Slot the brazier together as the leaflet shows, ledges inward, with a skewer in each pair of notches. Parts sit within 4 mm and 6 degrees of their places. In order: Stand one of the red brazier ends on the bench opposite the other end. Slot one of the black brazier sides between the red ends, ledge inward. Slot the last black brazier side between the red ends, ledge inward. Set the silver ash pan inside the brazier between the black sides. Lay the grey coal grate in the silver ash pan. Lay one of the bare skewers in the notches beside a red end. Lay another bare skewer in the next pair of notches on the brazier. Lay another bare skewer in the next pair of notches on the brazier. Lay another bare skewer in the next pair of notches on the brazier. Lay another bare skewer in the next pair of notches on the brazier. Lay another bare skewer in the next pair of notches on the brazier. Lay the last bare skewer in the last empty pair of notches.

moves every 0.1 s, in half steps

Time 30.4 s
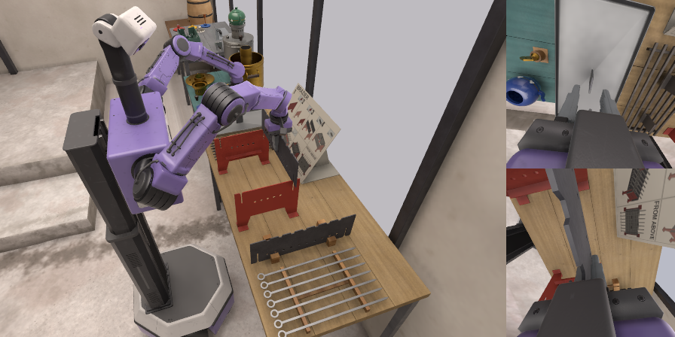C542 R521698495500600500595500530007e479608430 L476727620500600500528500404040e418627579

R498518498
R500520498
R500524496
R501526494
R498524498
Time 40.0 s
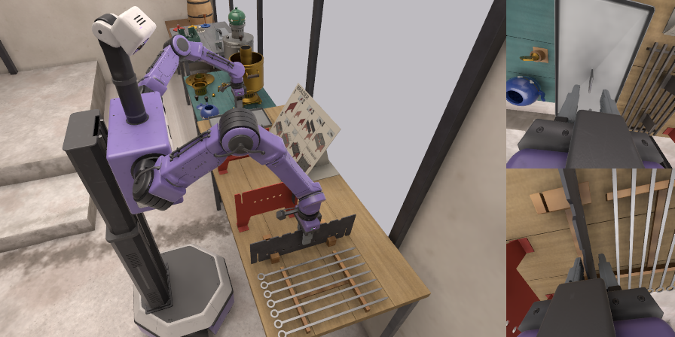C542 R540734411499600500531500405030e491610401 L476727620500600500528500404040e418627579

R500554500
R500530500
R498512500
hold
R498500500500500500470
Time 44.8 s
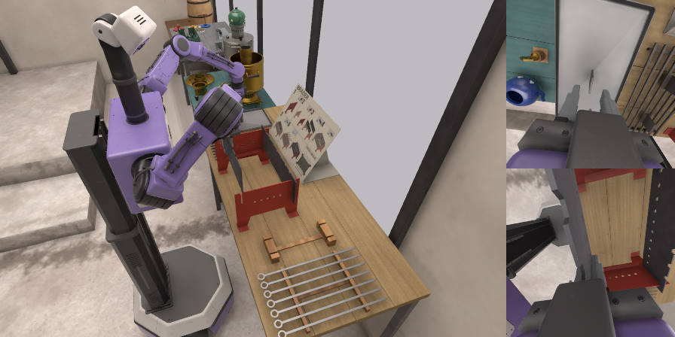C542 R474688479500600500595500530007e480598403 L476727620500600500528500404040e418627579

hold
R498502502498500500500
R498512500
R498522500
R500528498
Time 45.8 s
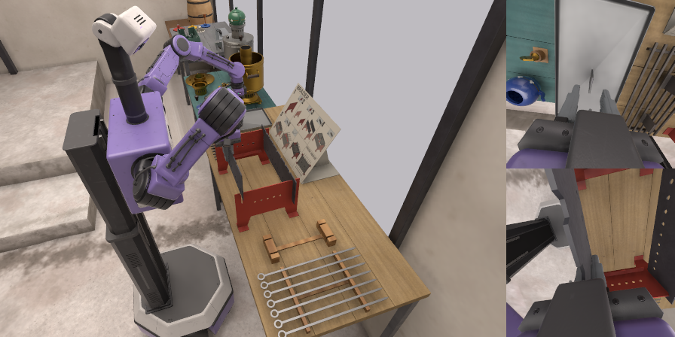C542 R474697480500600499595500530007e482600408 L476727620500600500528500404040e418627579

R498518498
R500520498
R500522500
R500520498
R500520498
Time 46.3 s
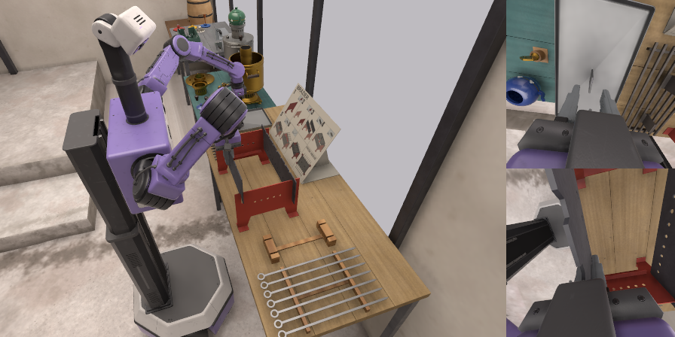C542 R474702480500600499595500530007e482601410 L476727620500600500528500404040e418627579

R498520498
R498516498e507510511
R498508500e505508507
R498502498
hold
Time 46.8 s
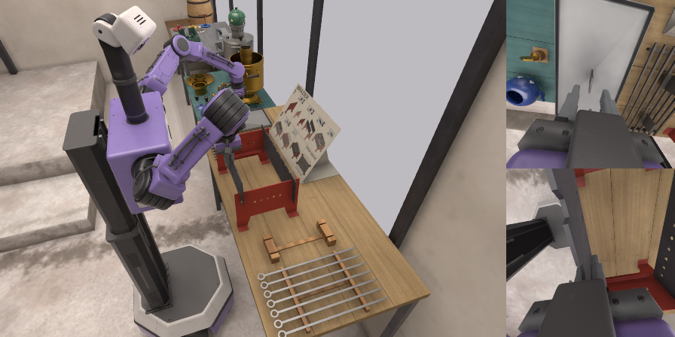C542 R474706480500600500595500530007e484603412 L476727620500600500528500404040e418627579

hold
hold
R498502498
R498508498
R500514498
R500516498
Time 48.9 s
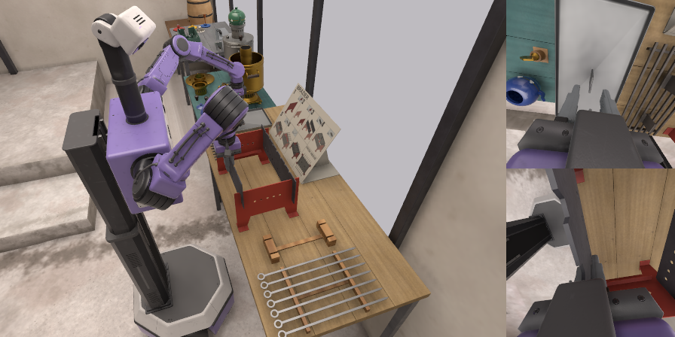C542 R473711480501600496595500530007e483604417 L476727620500600500528500404040e418627579

R504484500515500506500
R504490500516500504500
hold
hold
hold
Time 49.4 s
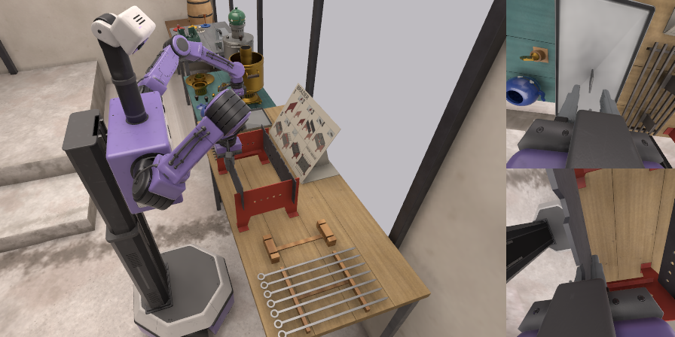C542 R474710480499600502595500530007e484604413 L476727620500600500528500404040e418627579

hold
hold
R504498504
R504506504502500498500
R504514504
R504518504
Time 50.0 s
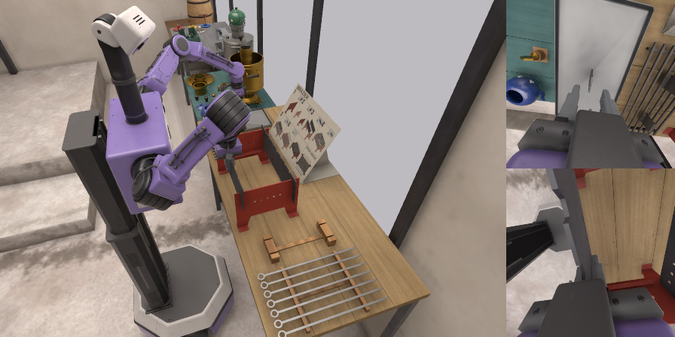C542 R474712480499600503595500530007e485605414 L476727619500600500528500404040e418627579

R504520504
R504518504
R504512504
hold
hold
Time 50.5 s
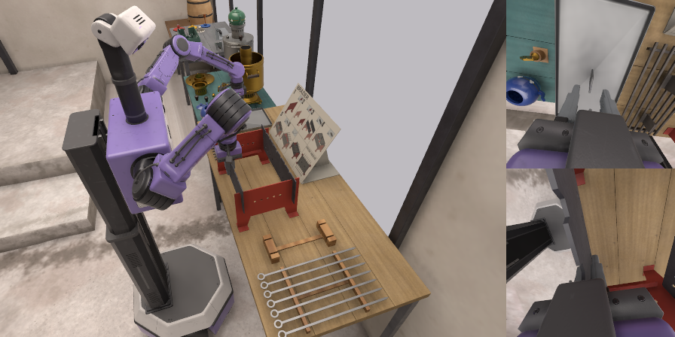C542 R474716480500600501595500530007e485606417 L476727620500600500528500404040e418627579

hold
R504506502
R502512502e508510503
R502518504e509514507
R502520502
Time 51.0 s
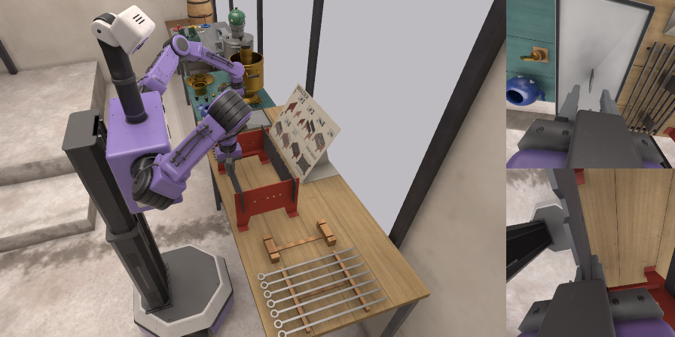C542 R474718480500600501595500530007e486607418 L476727620500600500528500404040e418627579

R502518502
R502516502
R502510502
hold
hold
R502490504
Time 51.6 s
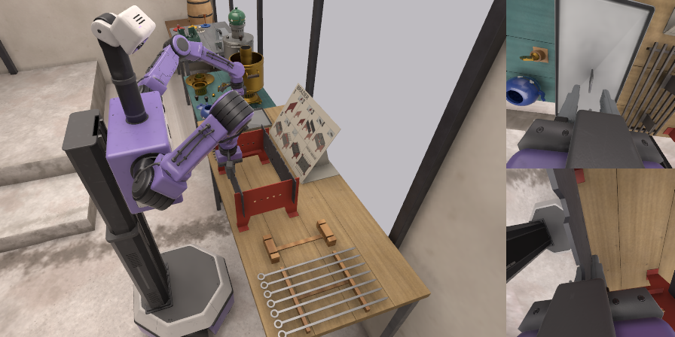C542 R474721480500600501595500530007e486608420 L476727620500600500528500404040e418627579

R501484506
R501482512
R498482516
hold
R499486512
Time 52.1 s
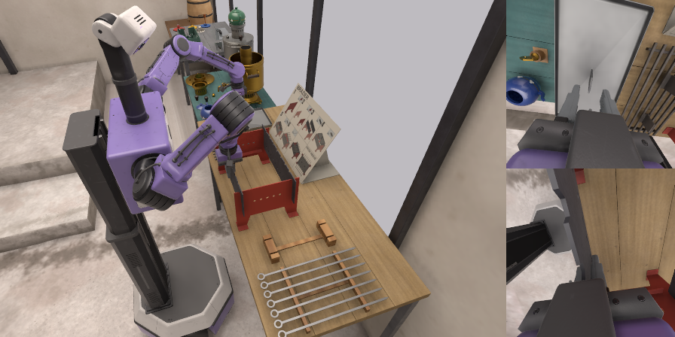C542 R473721481499600502596500530007e486608420 L476727619500600500528500404040e418627579

R499486510502498498500
hold
hold
R502492502
R504498502
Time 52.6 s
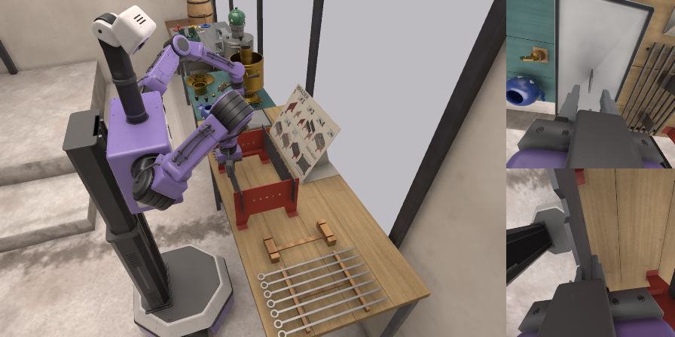C542 R473721482499600503596500529007e486608420 L476727620500600500528500404040e418627579

hold
hold
hold
hold
R504500502504498500523
hold
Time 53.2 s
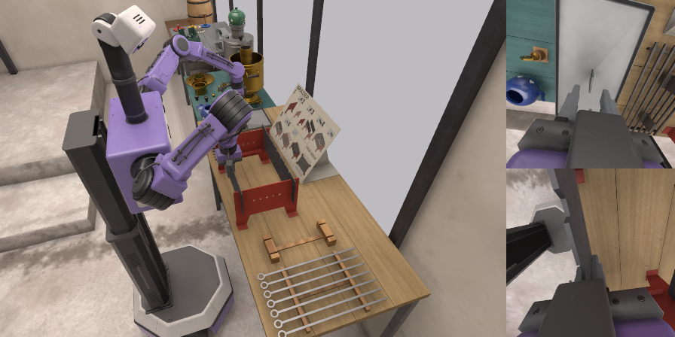C542 R473721482500600502596500529016e486609421 L476727620500600500528500404040e418627579

hold
hold
R498500500500498500500
hold
hold
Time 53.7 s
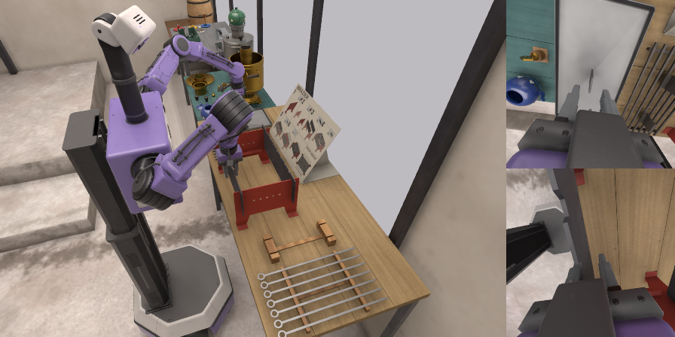C542 R474721482500600503595500531030e486609421 L476727620500600500528500404040e418627579

hold
R500476498
R500452498
R500430500e492474461
R500424500e492476461
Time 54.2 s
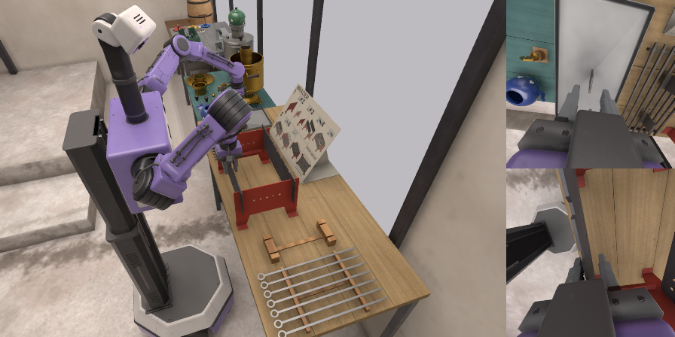C542 R474714482500600503595499531030e485606416 L476727620500600500528500404040e418627579

R502422500e490476461
R502424500e486474464
R502424500e486476464
R504426496500504500500e484478464
R514446482500516500500e486480462
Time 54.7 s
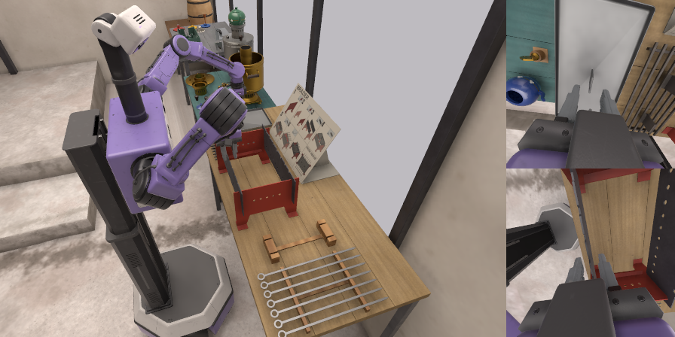C542 R474696482500600503595499530030e482600407 L476727620500600500528500404040e418627579

R526472465500528500500e489484458
R548490437498534500500e493488441
R564498417498536500497e495494423
R571500408498540500500e494498417
R569502407500542500500
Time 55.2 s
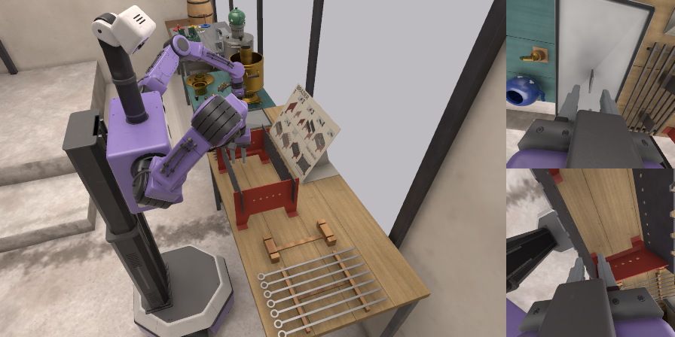C542 R485692468501600503600499504027e480597392 L476727620500600500528500404040e418627579

R567504411498544500500
R566506415498544500500
R566508415498544500500
R566510415498544500500e489510442
R564516415498544500500
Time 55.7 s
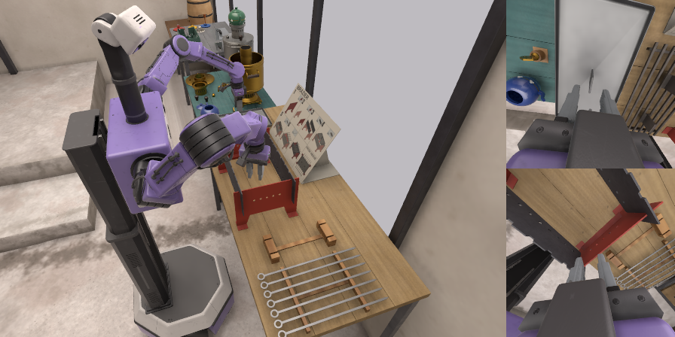C542 R501693447501600502595500469027e477598376 L476727620500600500528500404040e418627579

R564526417498544500497
R566538417498544500500
R568550415498542500500e508522469
R566564415498542500500e515528474
R564576415498542500500e520532480
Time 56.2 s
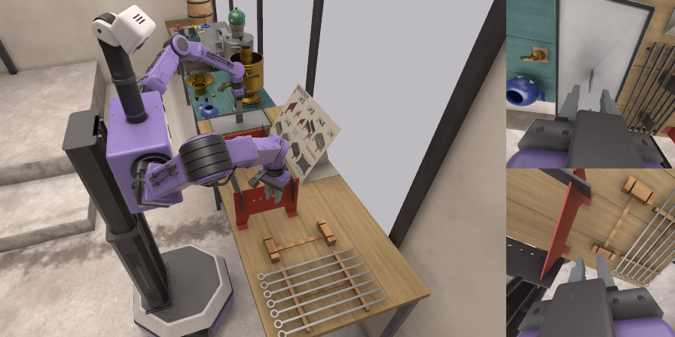C542 R516703428501600502578501438024e477603367 L476727620500600500528500404040e418627579

R564580417498542498500e526534487
R564580419498540498497
R562580419498540498500
R562582419498542500500
R564582419498542500500e533550494
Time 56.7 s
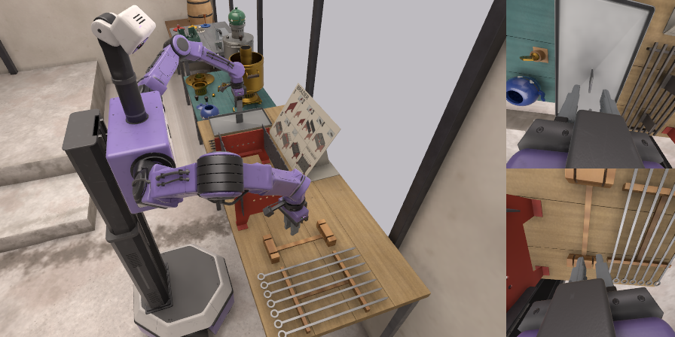C542 R530721409501600500554500416021e484612365 L476727620500600500528500404040e418627579

R562578421500540500500
R552566432500534498500
R540550446498526498500
R524530471498514498500
hold
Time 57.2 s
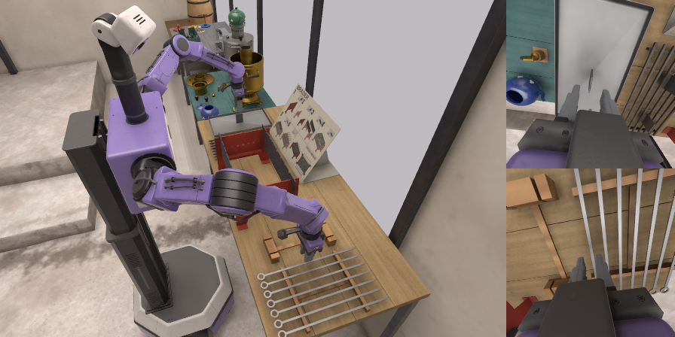C542 R541736395500600500531500405021e490622364 L476727619500600500528500404040e418627579

hold
hold
hold
L500520500
L500542500
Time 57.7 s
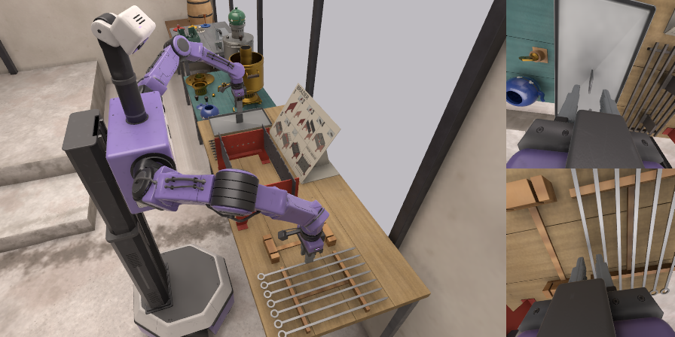C542 R541736395501600500531500405021e490622364 L476729620500600500528500404040e418628579

L498566500
L500574500
L498568500
L500552500
R500500498 L500530500
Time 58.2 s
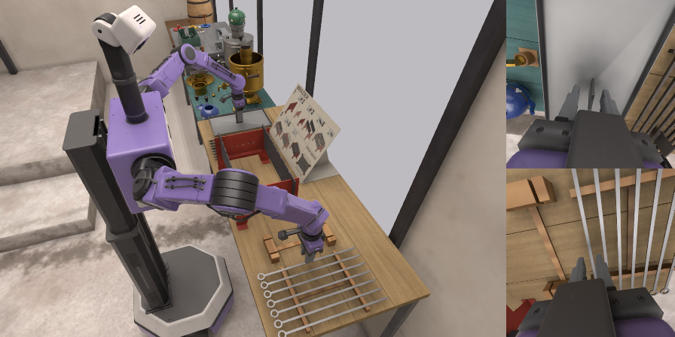C542 R542736395501600500531499405021e490622364 L476744620500600500528500404040e423636580

hold
hold
L500498500500500500460
hold
hold
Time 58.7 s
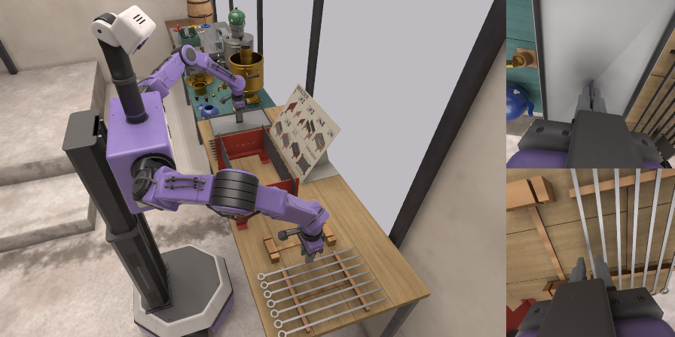C542 R542736394501600500531500405021e490622364 L476745620500600500528500404008e424637580

hold
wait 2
L500476500
L500448496
L503414490500504498500
L504390480502506498500e462434494
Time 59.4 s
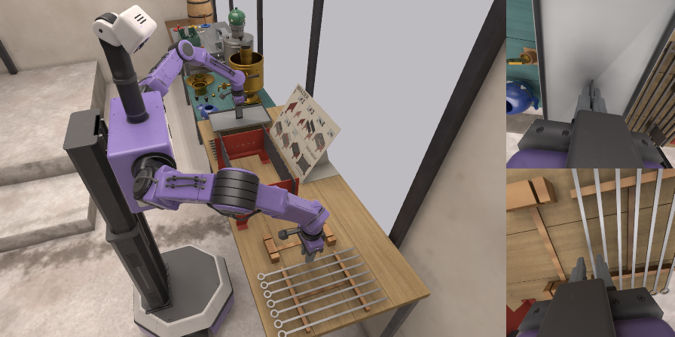C542 R542736395501600500531499405021e490622364 L476735619500600500527500404008e421632579

L506376466502512500500
L507376455500516500500
L512388435500522500500
L514400417500528500500
L515406405500532500500
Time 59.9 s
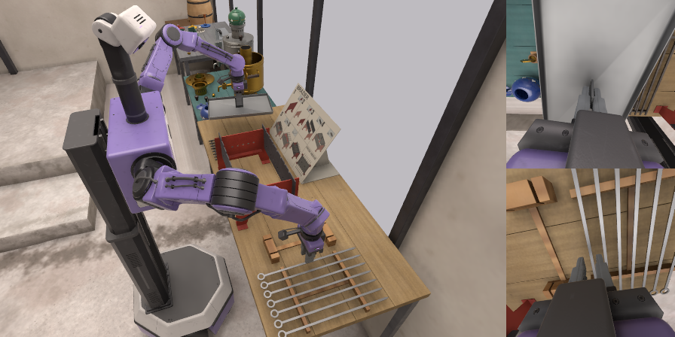C542 R542736395501600500531499405021e490622364 L478710605500600501511501401008e413615574

L515408401500534500500
L516410399498532498500e471452470
L516412397498534500500e473458471
L516418395500534500500e479462469
L519428389500536500500
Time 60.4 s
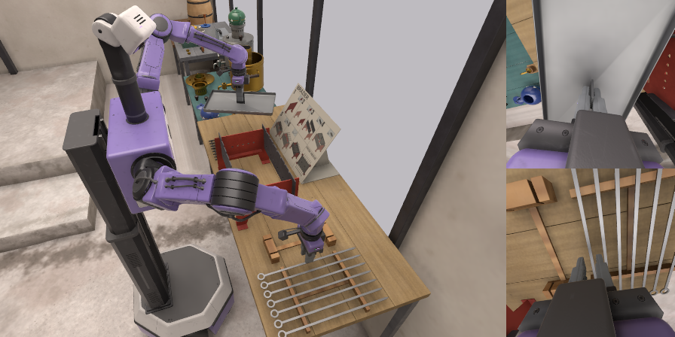C542 R542736395501600500531499405021e490622364 L482692582500600501483500401008e407603567

L520452381500538498500
L520472378498542498500
L520488376500542500500
L520492376500542500500e527486479
L520494376500542500500
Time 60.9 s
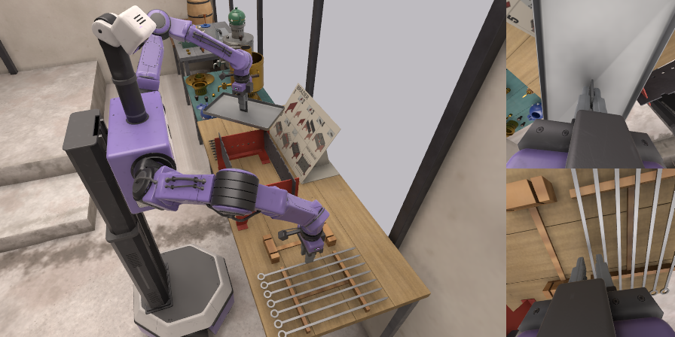C542 R542736395501600500531499405021e490622364 L487687554500600501452501412008e410598560

L518494377498542500500
L518494377498542500500
L518496377498542500500
L519494373498544498500e548496465
L519494369498544500500e553498462
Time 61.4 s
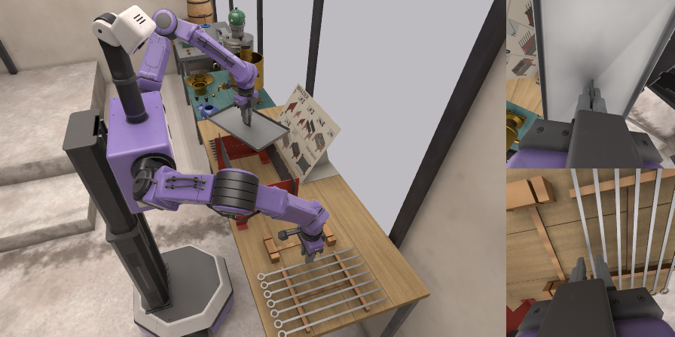C542 R542736395501600500531499405021e490622364 L491687526500600500425500434008e419595553

L519494367498542500500e555500456
L519496369500542500500e558500448
L521496370500542498500
L519496373498540498500
L514500395498534500500
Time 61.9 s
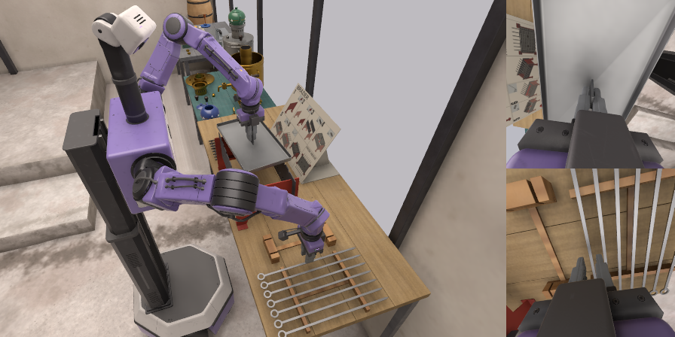C542 R542736394501600500531499405021e490622364 L496688496500600501407500462008e433596541

L509504425498526500500
L505504460
L502500484498506500500
hold
hold
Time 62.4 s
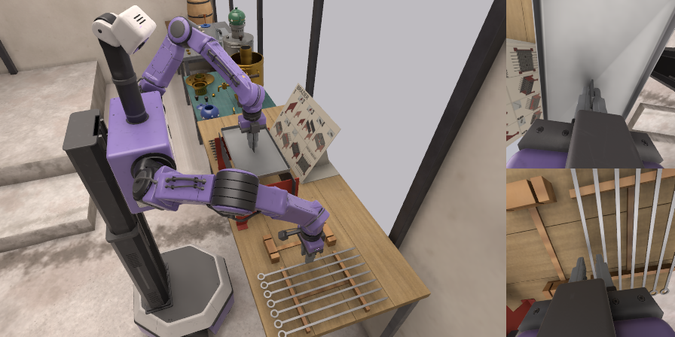C542 R542736395501600500531499405021e490622364 L497689489500600500404500471008e438597536

hold
hold
hold
L498502500500500498500
L498512500
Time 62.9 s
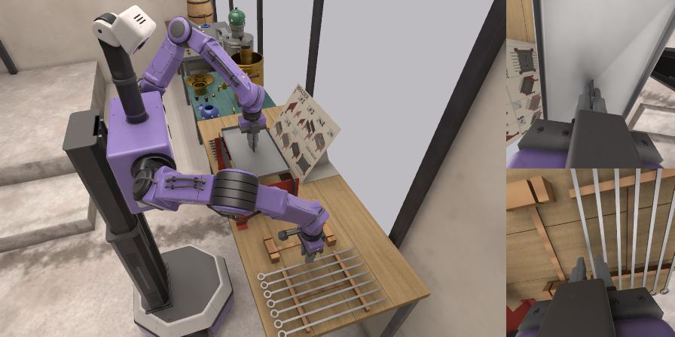C542 R542736395501600500531500405021e490622364 L497690489500600500404500471008e438597536

L498528500
L498540500
L500550500
L500556500e527522497
L498564500e531526495
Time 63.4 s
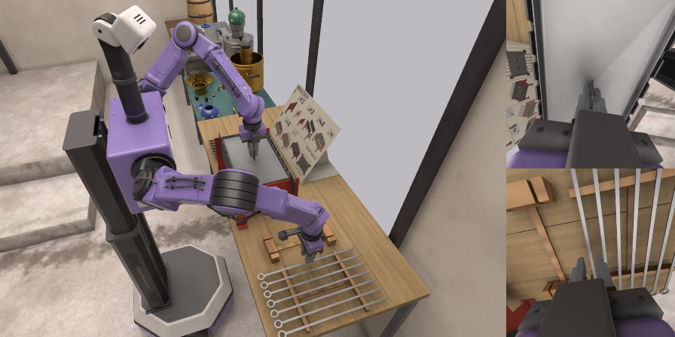C542 R542736394501600500531500405021e490622364 L497702489500600500404500471008e442600535

L498570502
L498574502
L498572500
L498566500
L498554500
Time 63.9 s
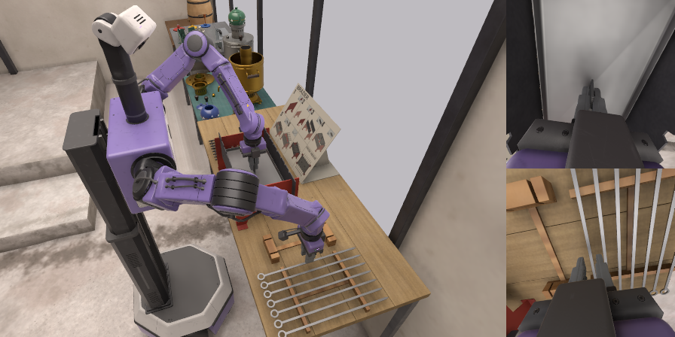C542 R542736394501600500531500405021e490622364 L497719489500600500404500471008e450607532

L498540500
L498526500
L498512500
hold
L498496500
hold
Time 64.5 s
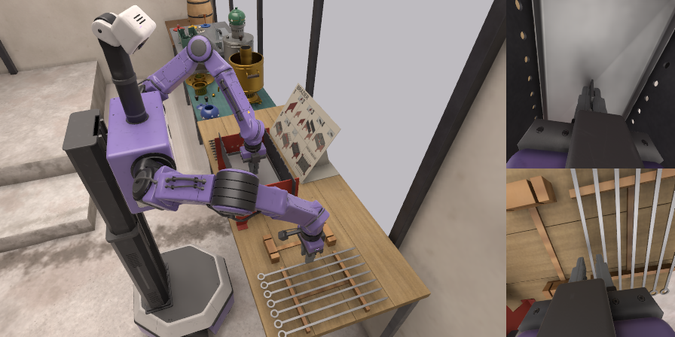C542 R542736394501600500531500405021e490622364 L497725489500600500404500471008e453611530

hold
hold
L500500500500500498532
hold
hold
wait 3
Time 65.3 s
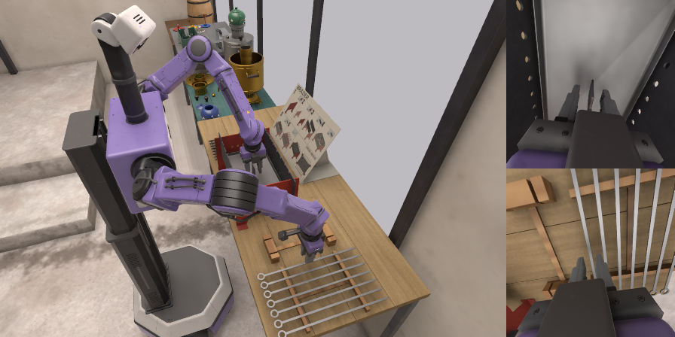C542 R542736394501600500531500405021e490622364 L497725489501600500404501471040e453610530

L498476502
L498450502
L497430508e467470526
L496426518500496500500
L492430531500486502500
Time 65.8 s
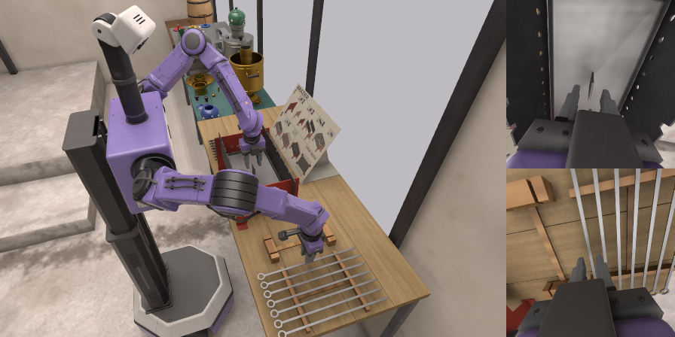C542 R542736394501600500531500405021e490622364 L496714490501600500405501470040e448605534

L491438543500476502500
L490448553500466502500
L487456561500460500500
L486460571500456500500
L482464583500456500500
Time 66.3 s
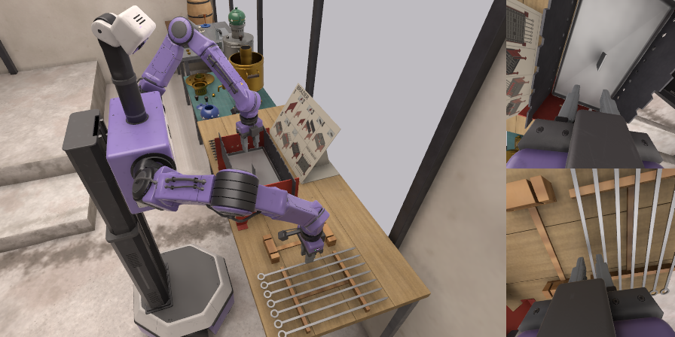C542 R542736394501600500531500405021e490622364 L494701503501600500416501446040e436597540

L482466588502456502500e446482536
L480470588502456502500
L483476575500456502500
L487484561500456500497
L487492557502456500500
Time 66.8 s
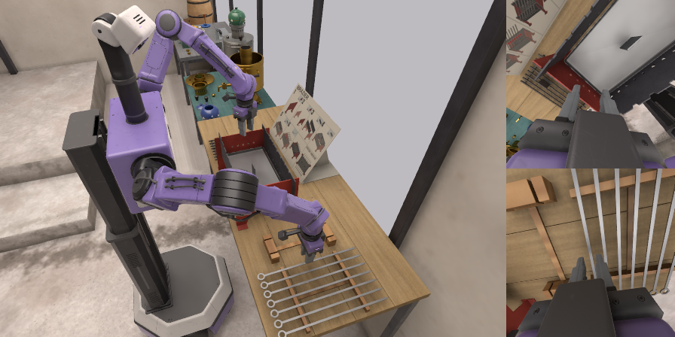C542 R542736395501600500531500405021e490622364 L490695522501600500441500419037e424594547

L487496563502456500500
L485500577502456502500
L482502585500454502500
L483504577500454500500
L486514565500456500500e487500511
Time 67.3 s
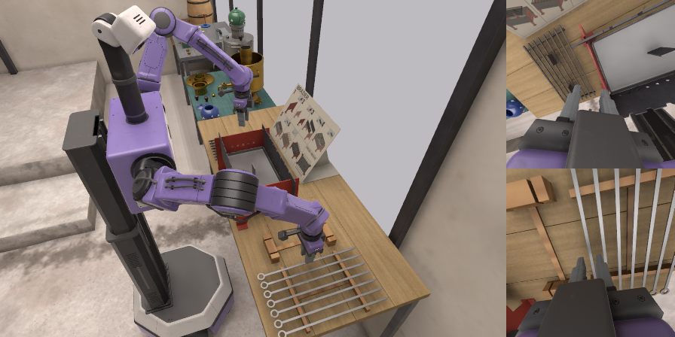C542 R542736395501600500531500405021e490622364 L486695539500600500474500403037e418592549

L487542559502460500500e507510513
L486574565502462500500
L486596569500464500500
L486606573500464500497
L486608571500462500497
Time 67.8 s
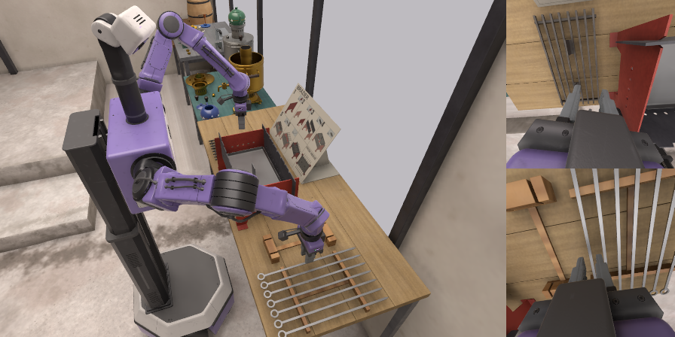C542 R542736394501600500531500405021e490622364 L483712554500600500506500400034e423598553

L484606567502462500500
L487590557502466498500
L491570545502474498500
L495540526
L497516510500494500500
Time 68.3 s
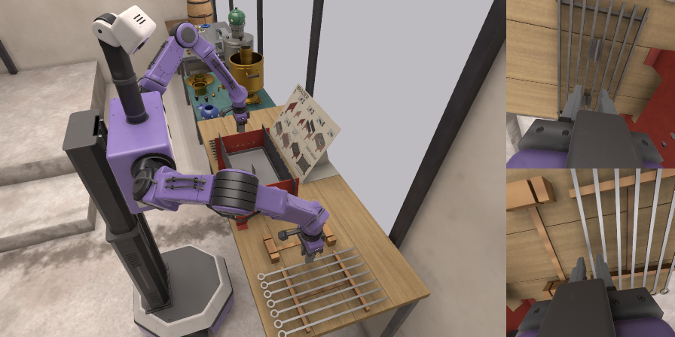C542 R542736395501600500531500405021e490622364 L480731566500600500530500405034e433607558

hold
hold
hold
L502520500
L502542502500500498500
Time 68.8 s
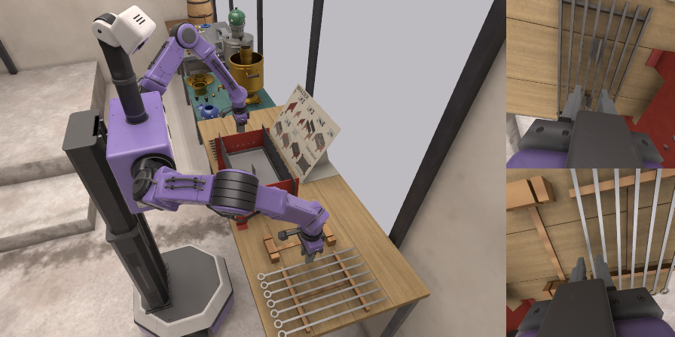C542 R542736394501600500531500405021e490622364 L480732567500600500531500405034e433608558

L500566502
L500574500
L500568500
L500552500e523538509
L500530500e511524507
